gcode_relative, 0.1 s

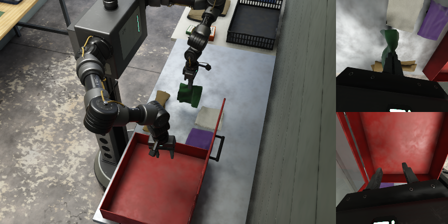R 451 -400 232, 10 0 -99, -97 -21 -10, 55. L 404 90 174, 1 -15 -99, 3 -99 15, 3. Base. Camera 798 -1168 1545, -25 59 -77, 93 36 -3

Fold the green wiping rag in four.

G4 P0
